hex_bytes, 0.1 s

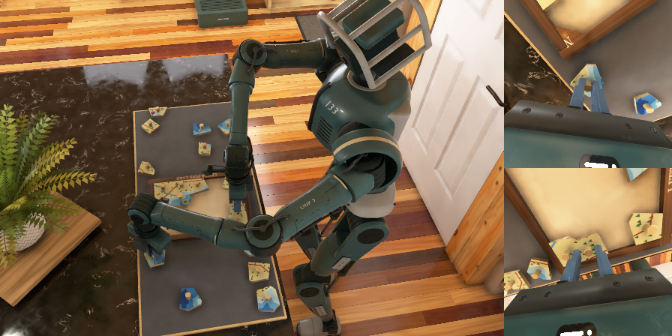R -16 1185 888, 0 100 0, -4 0 100, 27. L -241 1189 714, 0 100 -1, 81 0 -58, 13. Base. Camera 1236, 2 75 66, 100 -2 0

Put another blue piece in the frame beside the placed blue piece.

82C86F7A37F982D810C0383E7F57878027FF73DFF0800800800
